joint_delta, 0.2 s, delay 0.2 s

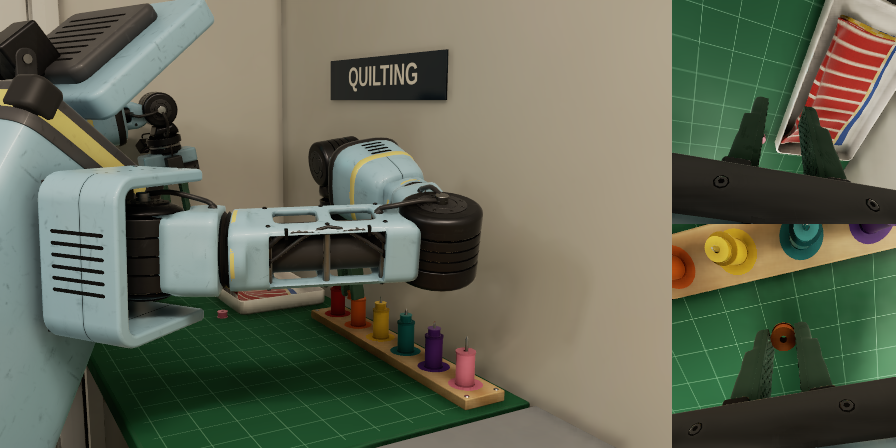R joints 123 63 -75 116 88 -103 88, 485 -331 121, 10 -8 -99, -60 -80 1, 20. L joints 142 21 -94 61 -79 89 -82, 672 149 196, 15 -9 -98, 83 -53 17, 28. Torso joints 281. Base. Camera -528 -767 418, 90 41 -17, 42 -91 0

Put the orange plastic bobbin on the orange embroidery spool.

R500385496350460499459495 B500500500
